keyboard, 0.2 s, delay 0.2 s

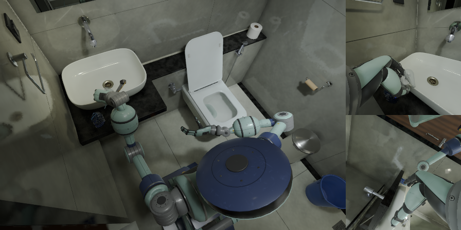R 164 1090 541, -68 14 72, -72 1 -69, 96, tips 15 -12 123, 21 106 124, 4 106 125, -13 107 122. L -299 862 584, -5 86 50, 99 11 -9, 18, tips 15 -27 124, 24 -63 125, 6 -57 125, -10 -43 55. Camera 1094, 5 87 48, 100 -6 0

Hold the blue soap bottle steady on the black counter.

R> a39 r3 s3 q2 j2 L> a26 r13 s17 i6 q5 l2 x15
